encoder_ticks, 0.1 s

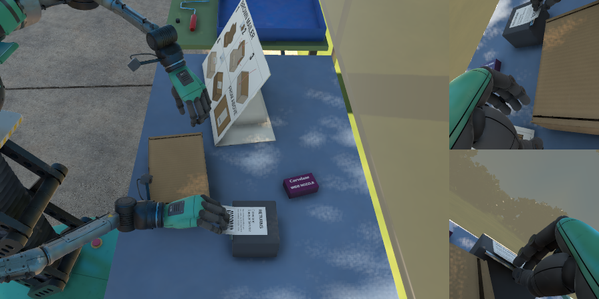R joints 64 25 -97 79 -40 -52 118, 645 -14 85, 75 16 -64, 63 13 77, 0, tips 15 42 124, 21 56 126, 4 56 126, -13 54 122, -28 52 109. L joints 60 72 -64 108 82 -49 -7, 496 256 141, 2 -1 -100, -78 63 -2, 44, tips 15 -17 125, 21 -76 126, 4 -76 125, -12 -77 122, -28 -79 109. Torso joints 310. Base. Camera 745 -468 876, -13 64 -76, 98 20 0
2775,2334,943,2949,1589,1458,3388,0,15,42,124,21,56,126,4,56,126,-13,54,122,-28,52,109,2726,2872,1321,3278,2984,1496,1970,44,15,-17,125,21,-76,126,4,-76,125,-12,-77,122,-28,-79,109,310,0,0,2048

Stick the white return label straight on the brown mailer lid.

2783,2378,952,3039,1620,1433,3341,0,16,50,121,21,49,123,4,51,124,-12,50,121,-28,51,109,2726,2873,1321,3280,2984,1496,1971,44,15,-17,125,21,-75,126,4,-77,125,-12,-77,122,-27,-79,109,310,0,0,2048
